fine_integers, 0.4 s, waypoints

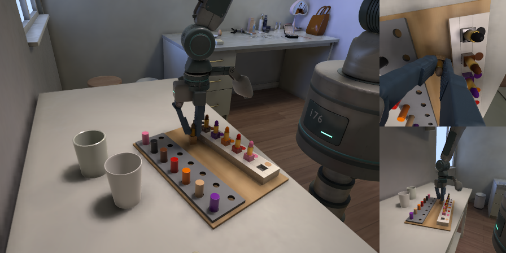R 529 -96 49, -1 1 -100, -99 14 2, 12. Base. Camera 765 482 419, -31 -81 -50, -94 34 3
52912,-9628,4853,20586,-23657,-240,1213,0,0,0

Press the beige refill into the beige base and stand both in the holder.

52918,-9601,5596,20521,-23585,-440,29,17,0,-2
